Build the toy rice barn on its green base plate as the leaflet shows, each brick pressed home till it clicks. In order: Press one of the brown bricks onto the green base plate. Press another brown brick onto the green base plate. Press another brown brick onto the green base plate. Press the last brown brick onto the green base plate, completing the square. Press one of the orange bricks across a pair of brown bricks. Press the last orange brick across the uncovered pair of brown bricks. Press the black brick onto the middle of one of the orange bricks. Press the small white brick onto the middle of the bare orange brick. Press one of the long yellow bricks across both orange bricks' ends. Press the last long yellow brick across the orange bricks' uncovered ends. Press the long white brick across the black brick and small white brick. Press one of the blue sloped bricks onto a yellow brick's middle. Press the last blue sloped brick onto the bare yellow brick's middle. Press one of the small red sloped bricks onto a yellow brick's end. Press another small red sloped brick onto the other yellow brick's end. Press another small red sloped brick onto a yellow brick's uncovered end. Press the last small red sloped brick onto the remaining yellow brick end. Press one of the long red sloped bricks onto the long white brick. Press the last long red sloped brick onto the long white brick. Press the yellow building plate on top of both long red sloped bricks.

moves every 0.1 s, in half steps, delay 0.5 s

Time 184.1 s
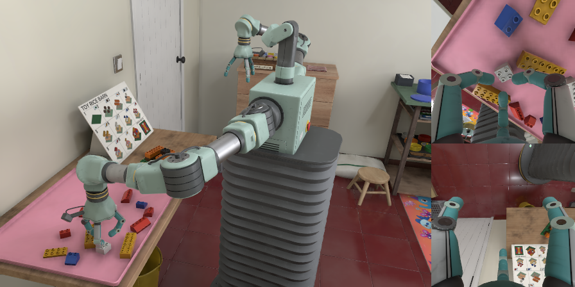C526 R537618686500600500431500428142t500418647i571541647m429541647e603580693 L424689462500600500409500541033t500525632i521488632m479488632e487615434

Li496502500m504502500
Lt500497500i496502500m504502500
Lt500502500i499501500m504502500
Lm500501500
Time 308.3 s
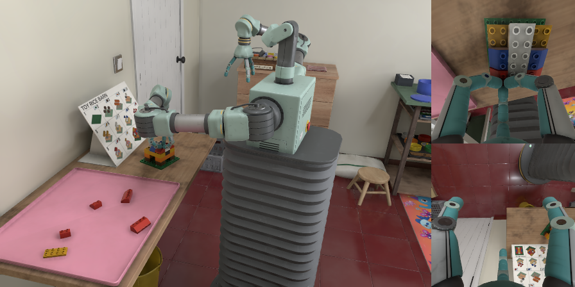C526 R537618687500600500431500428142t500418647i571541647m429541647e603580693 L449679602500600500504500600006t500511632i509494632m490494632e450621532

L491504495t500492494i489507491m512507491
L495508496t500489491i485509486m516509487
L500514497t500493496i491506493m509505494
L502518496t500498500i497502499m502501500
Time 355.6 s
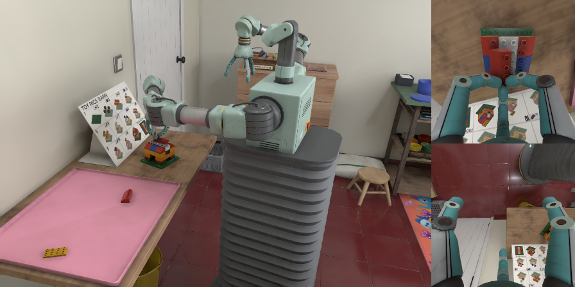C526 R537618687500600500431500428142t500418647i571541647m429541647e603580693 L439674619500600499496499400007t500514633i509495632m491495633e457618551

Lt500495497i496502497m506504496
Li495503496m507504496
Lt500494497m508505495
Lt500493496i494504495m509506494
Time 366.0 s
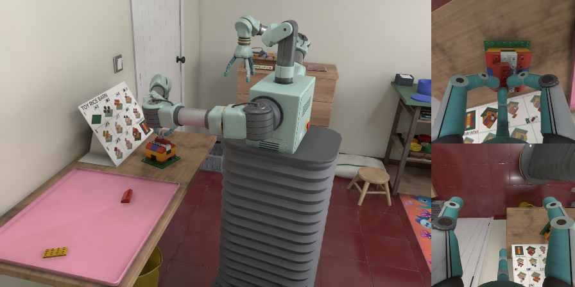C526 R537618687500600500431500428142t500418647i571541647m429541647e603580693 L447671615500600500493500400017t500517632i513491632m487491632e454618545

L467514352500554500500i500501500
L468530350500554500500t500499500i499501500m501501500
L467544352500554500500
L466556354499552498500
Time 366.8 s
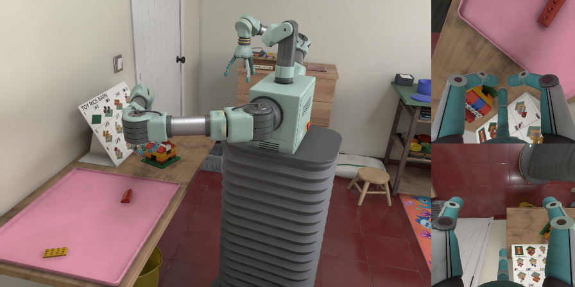C526 R537618687500600500431500428142t500418647i571541647m429541647e603580694 L435672570499600500441500419018t500517632i515491633m485491632e448614501

L493526465498512501500
L497516487
L501508494500502500500
hold
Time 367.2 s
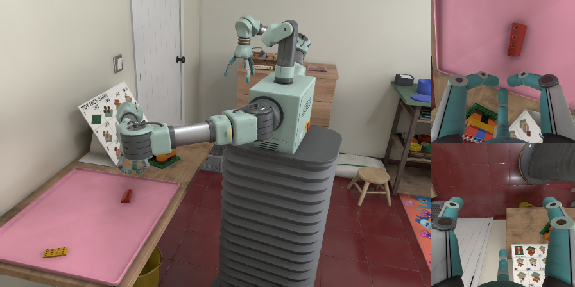C526 R537618686500600500431500428142t500418647i571541647m429541647e603581694 L429681547500600501421500439016t500516632i514492633m486492632e452617480

hold
hold
hold
hold
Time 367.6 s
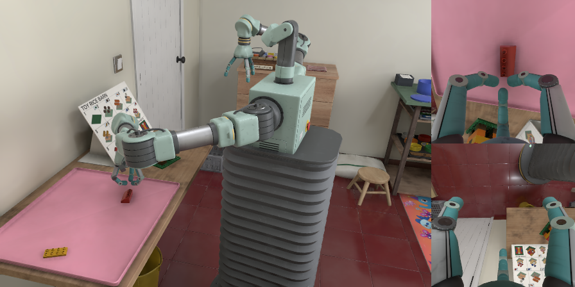C526 R537618686500600500431500428142t500418647i571541647m429541647e603580694 L427687539500600500415500447016t500516632i514492633m486492632e455619475

L500496500
hold
hold
hold
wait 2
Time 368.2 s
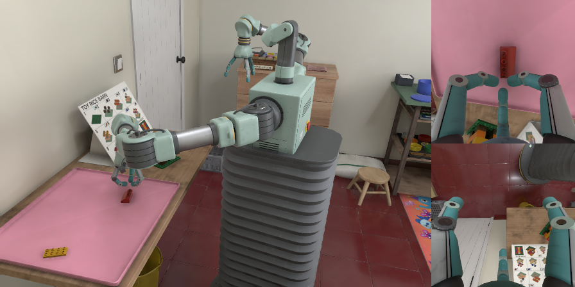C526 R537618686500600500431500428142t500418647i571541647m429541647e603580694 L427688539500600500415500448016t500516632i514492633m486492632e455619475

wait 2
L502504499
L500516500
L500528500
L500534500
L502530499
L502520499
L502512499t500496500i496503500m504503500
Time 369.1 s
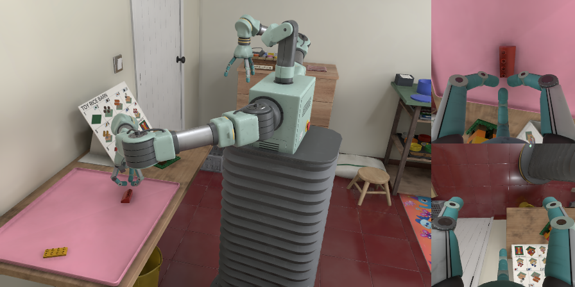C526 R537618686500600500431500428142t500418647i571541647m429541647e603580694 L427687539500600500415500448016t500516632i514492633m486492632e455619475

hold
Lt500496500i496503500
Lt500496500i495503500m504502500
Lt500496500i495503500m504502500
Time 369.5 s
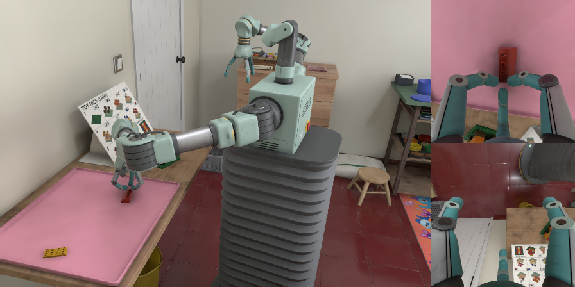C526 R537618687500600500431500428142t500418647i571541647m429541647e603580694 L426693540500600500415500448016t500516632i514492633m486492632e455622476

Lt500496500i495503500m504502500
Lt500500499i499501499m501500500
Lt500498498i496502496m503502497
Lt500497497i494503495m504502496
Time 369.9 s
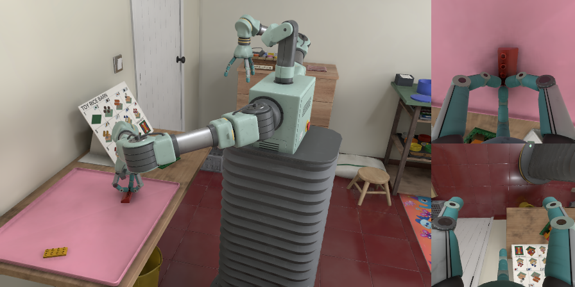C526 R537618686500600500431500428142t500418647i571541647m429541647e603580694 L426695540500600500415500448008t500513632i510494633m489494632e455623476

Li495503496
Li494503496m505503496
Lt500496498i494504495m506503496
Lt500495497i493504494
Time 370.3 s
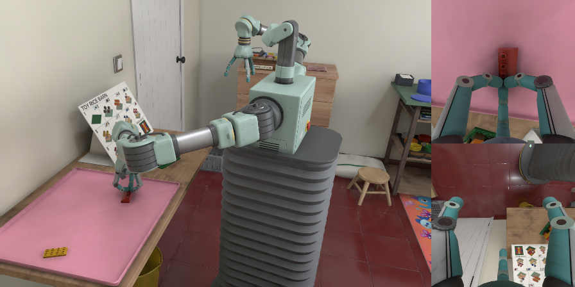C526 R537618686500600500431500428142t500418647i571541647m429541647e603580694 L426694540500600500415500448004t500511632i508495633m492495633e455623476

Li492505494m507504495
hold
Lt500494496i491505493m508504494
L502494499
L501486502500498500500
L504470512500494500500t500495497i492505494m507504495
L506452531500488500500t500496498i494504496m506503496
L510436555500480500500
L514424580500472500500i494504495
L514416597500464500500t500496497
L516412606500460500500
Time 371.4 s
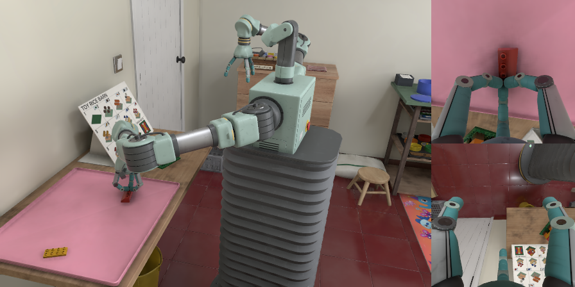C526 R537618687500600500431500428142t500418647i571541647m429541647e603580694 L426693540500600500415500447004t500511632i508495633m492495632e455623476

L517414611500460500500
L517420611500460500500
L518432609500460500500
L518448609500460500500
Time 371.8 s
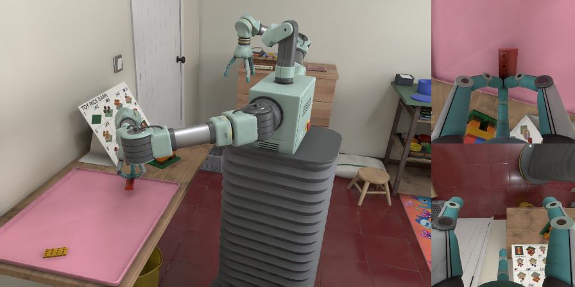C526 R537618686500600500431500428142t500418647i571541647m429541647e603580694 L428683550500600500422500437003t500511633i508495633m492495632e452619482

L518466609500460500500
L516482609500460500500
L516492609503460500500
L517496608503460500500
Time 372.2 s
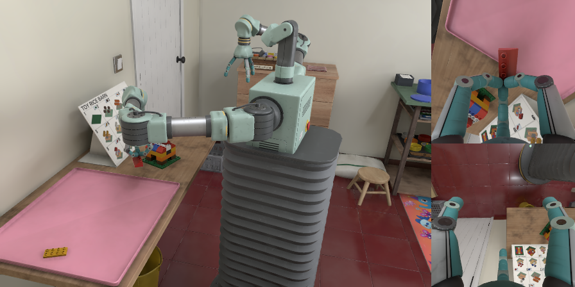C526 R537618687500600500431500428142t500418647i571541647m429541647e603580694 L431669569500600500439500421003t500511632i508495633m492495632e448613498

L518498605501460502500
L516498603500462500500
L515502592500466500500
L513506576501472502500
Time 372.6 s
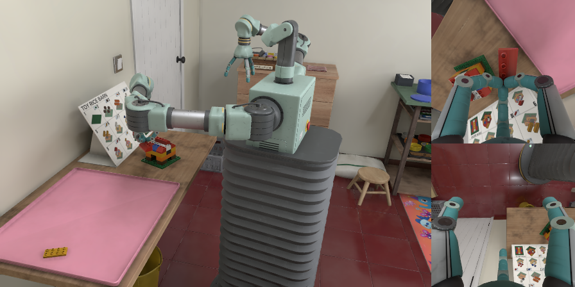C526 R537618687500600500431500428142t500418647i571541647m429541647e603580694 L434664588500600499460499408003t500511632i508495633m492495632e447610517

L510512553501480502500
L506516531501488502500
L504516512
L501510502
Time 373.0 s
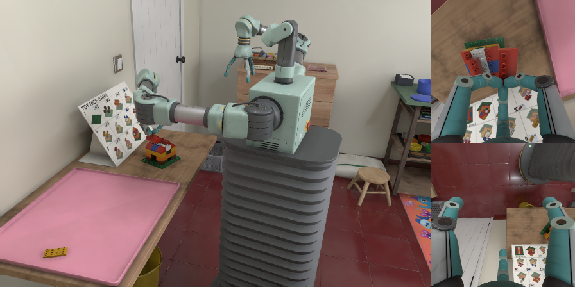C526 R537618687500600500431500428142t500418647i571541647m429541647e603580693 L437664606500600499482499402003t500511632i508495633m492495632e451610535

L503504498
hold
hold
L500498497
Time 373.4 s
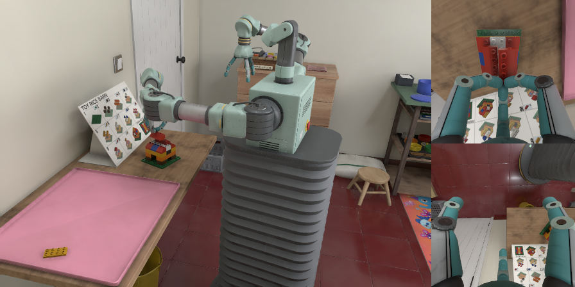C526 R537618687500600500431500428142t500418647i571541647m429541647e603580693 L438666616500600499494499400003t500511632i508495633m492495632e455612547

hold
hold
hold
L502498496
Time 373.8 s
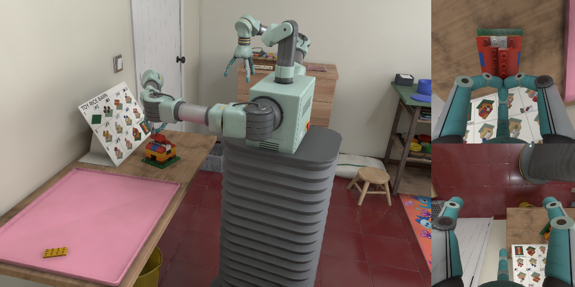C526 R537618687500600500431500428142t500418647i571541647m429541647e603580693 L438667616500600500494500400003t500511632i508495633m492495632e455613548

L502504496500498500500
L501510494
L501516494
L501518494500498500500
L503518498
L504516499
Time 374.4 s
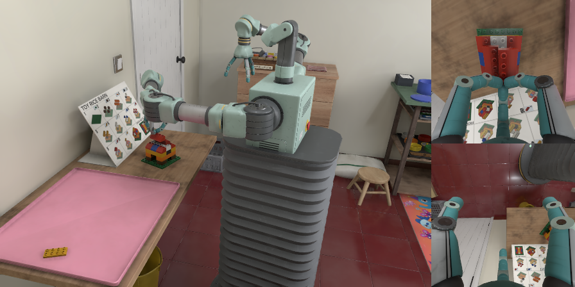C526 R537618687500600500431500428142t500418647i571541647m429541647e603580693 L438668616500600500494500400003t500511632i508495633m492495632e455613548

L504512499
L503508498
L503506498
L502506496
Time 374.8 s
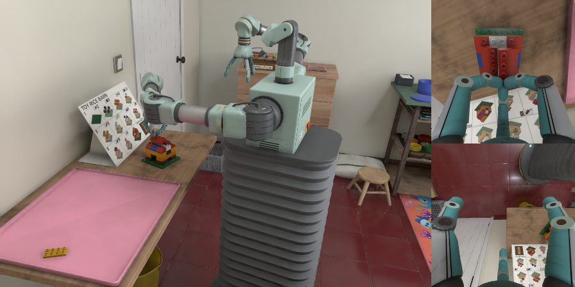C526 R537618687500600500431500428142t500418647i571541647m429541647e603580693 L438671616500600499495499400003t500511632i508495633m492495632e455615547

hold
hold
hold
hold
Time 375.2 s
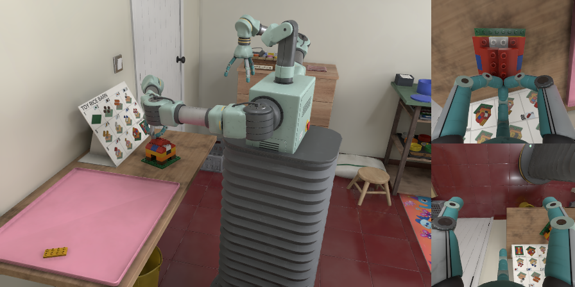C526 R537618687500600500431500428142t500418647i571541647m429541647e603580693 L438673616500600499495499400003t500511632i508495633m492495632e455616548

hold
L502500496t500498499i496502498m503502498
Lt500500501i499500500m501500500
Lt500502500i501499500m499499500
L500496497t500503500i503498500m497498500
L500492497t500504500
L502488496t500495500i500501500m500501500
L511486489t500495500i500501500m500501500
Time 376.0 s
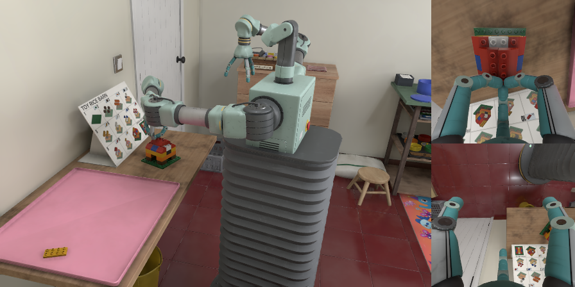C526 R537618687500600500431500428142t500418647i571541647m429541647e603580693 L438674616500600499495499400004t500511632i508495633m492495633e455617548

L521490479t500495500m500501500
L527494469t500495500m500499500
L527500466t500498499i496502498m504502498
L522504476t500492494i487507491m513507491
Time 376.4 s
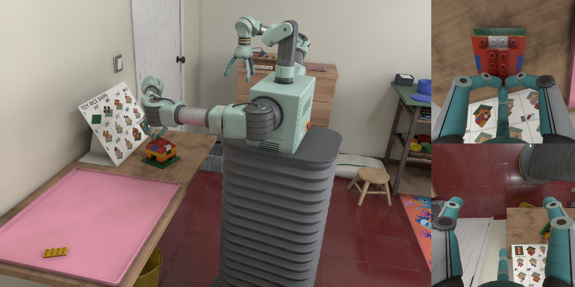C526 R537618687500600500431500428142t500418647i571541647m429541647e603580693 L438674616500600499495499400008t500513633i510494633m490494633e455617548

L512510486t500498500i495502500m504502500
L505514496i496502501m503502502
L500516497m503502501
L499526496500500500500t500497498i497502498m503502498
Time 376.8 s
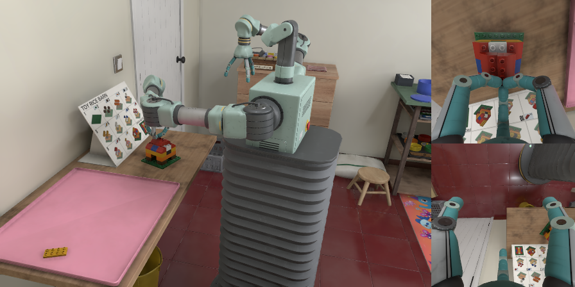C526 R537618687500600500431500428142t500418647i571541647m429541647e603580693 L441672614500600499495499400004t500508633i510495633m490495633e454617544

L499534496
L498538494t500493495i492504495m508504495
L499536496t500486489i483509486m517510486
L499536496t500479483i475513476m524514476
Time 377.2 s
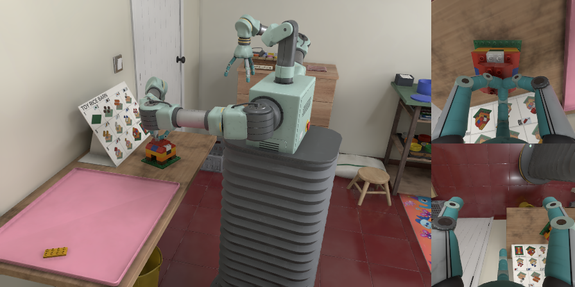C526 R537618687500600500431500428142t500418647i571541647m429541647e603580693 L443673611500600500495500400000t500506633i507496632m493496633e453618541

Lt500479483i475514475m525514475
hold
Lt500481485
hold
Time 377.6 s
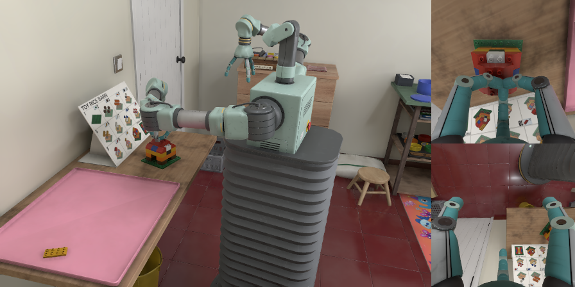C526 R537618686500600500431500428142t500418647i571541647m429541647e603580694 L443675611499600501495501400000t500506632i507496631m493496631e453619541

L502536496
L502538496
L502542496
L502544496
L502546496
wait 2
L502548496i476514476
hold
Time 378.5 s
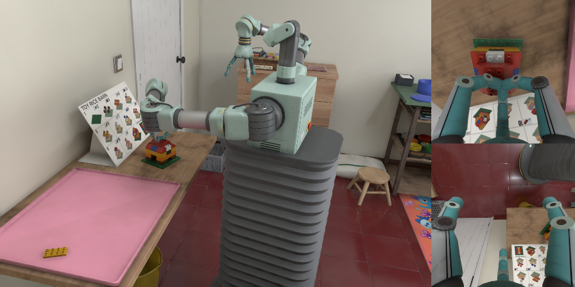C526 R537618686500600500431500428142t500418647i571541647m429541647e603580694 L443675611499600502495501400000t500504630i506496630m494496630e453620541

L502550496
L502552496
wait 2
L502528496
L502506496i476514477m524514476
L502494496t500488490i482511484m518511484
L502486496t500500502i499501502m501502502
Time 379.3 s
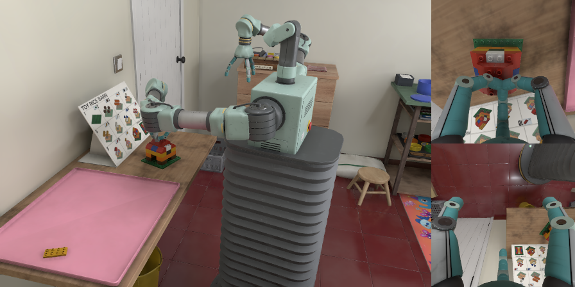C526 R537618686500600500431500428142t500418647i571541647m429541647e603580694 L443675611499600502495502400000t500504630i506496630m494496630e453620541

L504484495t500499500i497502499m503502499
L504484495t500491493i487508490m513508489
L504488495t500481484i478513477m523513476
L499492496t500479481i476514473m525515472
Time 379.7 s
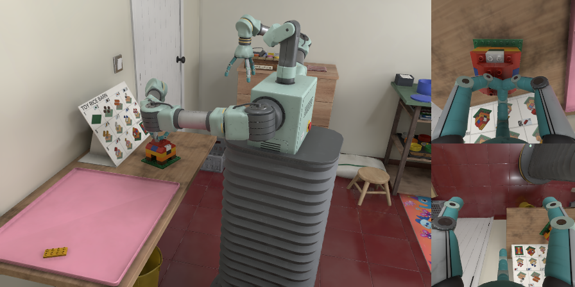C526 R537618687500600500431500428142t500418647i571541647m429541647e603580694 L443675611500600501495501400000t500504630i506496630m494496630e453619541

L495496496t500480482i476514473
L492502496
L495506496t500484486i479512479m521513478
L498510497t500488490i484510485m516510484
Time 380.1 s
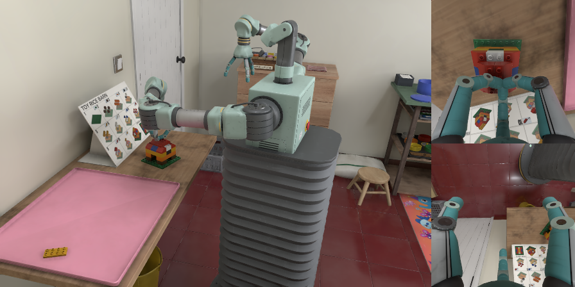C526 R536618687500600500431500428142t500418647i571541647m429541647e603580693 L443673611500600500495500400000t500506633i506496632m494496632e453618541

L502514496t500492493i488507490m512507489
L502518496t500496496i493503494m507504494
L502522496t500500499i499500499m501500499
L502528496t500501499i500499499m500499499
